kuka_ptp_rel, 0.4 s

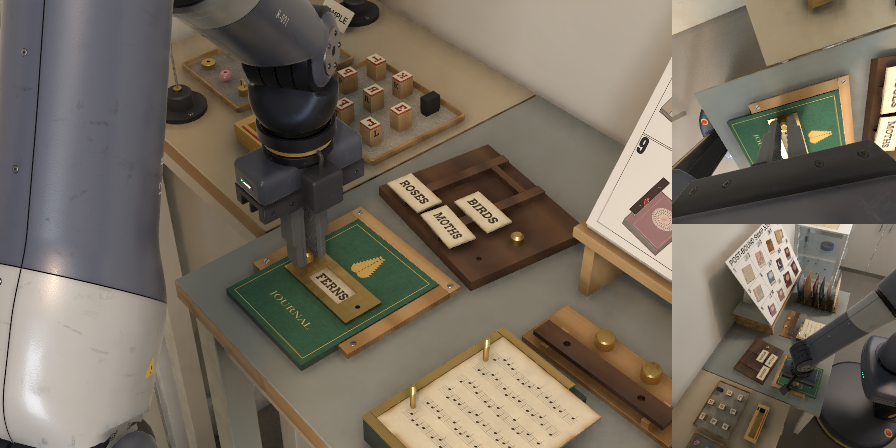R joints -28 39 96 0 45 126, 430 201 31, 0 0 -100, 99 -13 0, 11. Torso joints 455. Camera -31 -360 686, 50 56 -65, 72 -69 -4

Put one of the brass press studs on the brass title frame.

PTP_REL {A1 -0.04, A2 0.17, A3 0.20, A4 0.00, A5 -0.37, A6 0.04}
GRIP(0.0)
